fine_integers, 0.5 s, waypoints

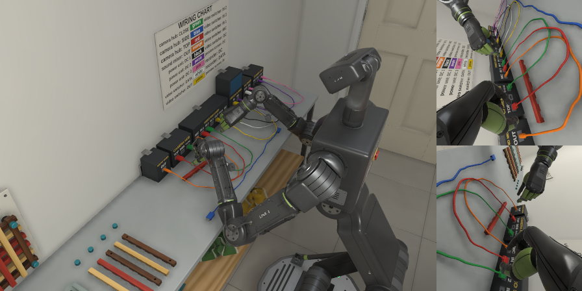R 566 -165 945, 55 -9 -83, 21 98 4, 16, tips 15 25 124, 16 68 125, 6 43 74, -10 40 66, -21 40 59. L 564 86 947, 63 16 -76, -25 97 0, 16, tips 15 -26 124, 15 -69 125, 7 -44 74, -10 -40 66, -22 -39 60. Base. Camera -106 1000 1911, 41 -67 -62, -86 -51 -1
56594,-16488,94518,2891,25351,-393,1586,1528,2506,12438,1559,6848,12511,625,4336,7394,-975,4048,6587,-2107,3951,5941,56415,8602,94738,-3055,24210,1087,1579,1542,-2556,12442,1530,-6878,12501,663,-4392,7377,-981,-4002,6613,-2164,-3881,5956,0,0,0

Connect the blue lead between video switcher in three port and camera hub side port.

49904,-19091,93745,9750,23634,-2929,1602,1541,2491,12441,1545,6822,12505,617,4348,7418,-976,4048,6593,-2171,3952,5958,49628,14440,93895,-9988,22840,3358,1585,1561,-2492,12439,1524,-6855,12496,656,-4416,7347,-986,-4003,6571,-2144,-3883,5961,-8,2,2
